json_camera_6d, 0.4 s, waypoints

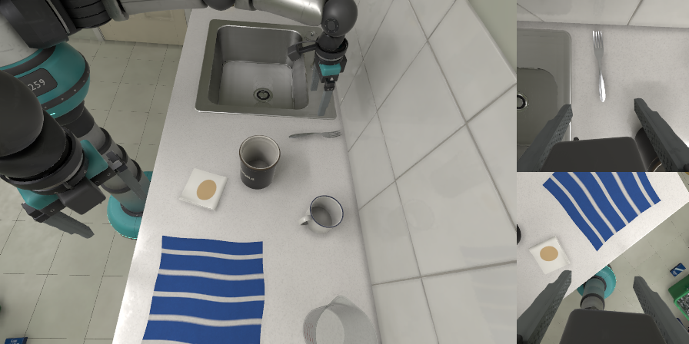R -226 61 396, -7 47 88, -72 59 -37, 80. L 163 -202 700, 3 45 89, 12 89 -45, 80. Camera 698, 7 -47 -88
{"right": {"position": [-0.226, 0.061, 0.396], "rotation": [0.695, 0.656, -0.295, -0.716, 0.592, -0.370], "gripper": 0.080}, "left": {"position": [0.163, -0.202, 0.700], "rotation": [0.992, -0.122, 0.028, 0.121, 0.887, -0.446], "gripper": 0.080}}

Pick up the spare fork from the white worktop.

{"right": {"position": [-0.231, 0.099, 0.466], "rotation": [0.695, 0.656, -0.295, -0.716, 0.592, -0.370], "gripper": 0.080}, "left": {"position": [0.158, -0.164, 0.770], "rotation": [0.992, -0.122, 0.028, 0.121, 0.887, -0.446], "gripper": 0.080}}
